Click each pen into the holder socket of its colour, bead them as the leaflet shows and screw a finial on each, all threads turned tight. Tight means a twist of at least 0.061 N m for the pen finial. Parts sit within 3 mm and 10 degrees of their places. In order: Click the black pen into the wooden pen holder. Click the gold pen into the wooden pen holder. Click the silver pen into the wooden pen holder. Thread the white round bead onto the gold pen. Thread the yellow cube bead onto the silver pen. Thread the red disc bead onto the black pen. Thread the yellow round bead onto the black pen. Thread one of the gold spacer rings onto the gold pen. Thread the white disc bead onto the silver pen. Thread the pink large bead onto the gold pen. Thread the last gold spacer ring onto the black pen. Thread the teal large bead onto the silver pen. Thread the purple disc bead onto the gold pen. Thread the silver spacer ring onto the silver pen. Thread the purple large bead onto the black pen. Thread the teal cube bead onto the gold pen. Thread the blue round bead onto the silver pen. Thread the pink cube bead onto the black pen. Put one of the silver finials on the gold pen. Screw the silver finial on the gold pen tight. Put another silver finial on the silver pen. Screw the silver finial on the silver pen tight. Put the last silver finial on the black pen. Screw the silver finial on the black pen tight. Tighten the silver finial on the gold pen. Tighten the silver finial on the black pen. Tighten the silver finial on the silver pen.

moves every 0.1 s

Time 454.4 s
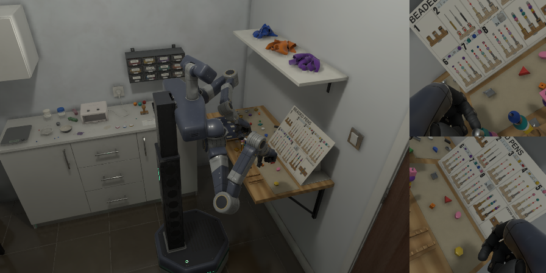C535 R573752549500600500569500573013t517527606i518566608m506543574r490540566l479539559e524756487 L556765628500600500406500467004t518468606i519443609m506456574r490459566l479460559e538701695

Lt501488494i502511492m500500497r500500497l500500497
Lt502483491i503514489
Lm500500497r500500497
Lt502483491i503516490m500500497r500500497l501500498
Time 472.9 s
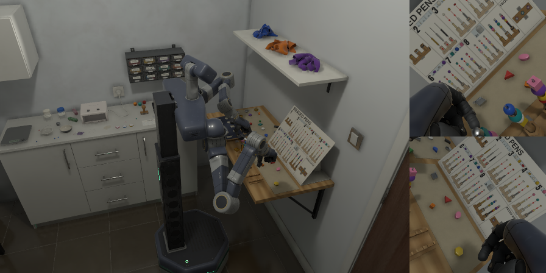C535 R573752549500600500569500573013t517527606i518566608m506543574r490540566l479539559e524756487 L556765628500600500401500490002t520466605i519442607m507456570r490459562l478459556e533708703

hold
Li501507497
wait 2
Lt498494497
Lt498493497
Li502508496
hold
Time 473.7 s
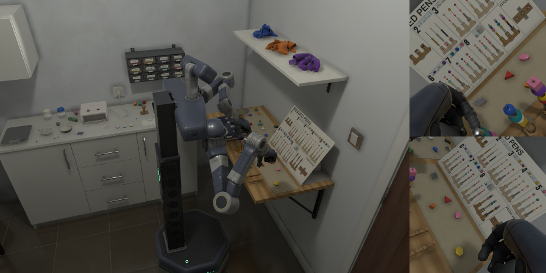C535 R573752549500600500569500573013t517527606i518566608m506543574r490540566l479539559e524756487 L556765627500600500401500490001t518465606i519442608m507456570r490459562l478459556e533708703

Lt500493497i502507497
Lt499496498i501504498
Lt499500499i501499499
Lt498503499i501496499
hold
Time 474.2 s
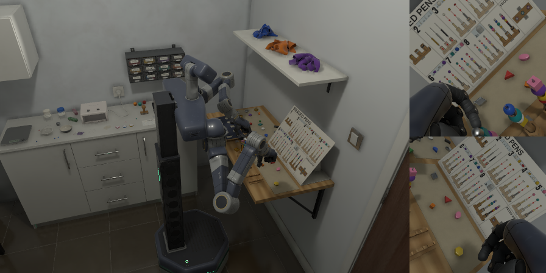C535 R573752549500600500569500573013t517527606i518566608m506543574r490540566l479539559e524756487 L556765628500600500401500490002t517466605i521441608m507456570r490459562l478459556e533708703

Lt500502500i500497500
Li499499500
Li498500500
Li500499500
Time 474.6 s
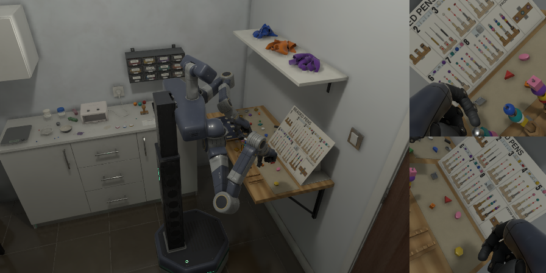C535 R573752549500600500569500573013t517527606i518566608m506543574r490540566l479539559e524756487 L556765628500600500401500490006t517468605i520438607m507456570r490459562l478459556e533708703

Lt500501501i498499501m500500503r500500502l500501501
Li498499500m499500505l501502503
Lt500500501i498501500r500501504l501501504
Lt501495500i500505500
